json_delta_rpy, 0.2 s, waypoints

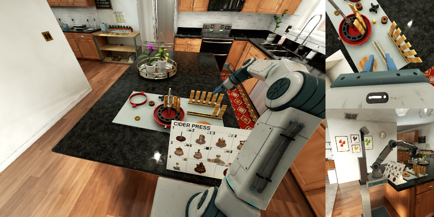R 668 -57 281, 25 45 -86, 88 -48 1, 34. Base. Head 11 44. Camera 4 166 714, 71 14 -70, 19 -98 0

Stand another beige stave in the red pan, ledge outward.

{"arm": {"position": {"x": 14.0, "y": -38.6, "z": -44.9}, "rotation": {"roll": 0.1, "pitch": 0.0, "yaw": 15.5}}, "base": {"forward": -0.1, "left": 0.0, "turn_left": 0.0}}
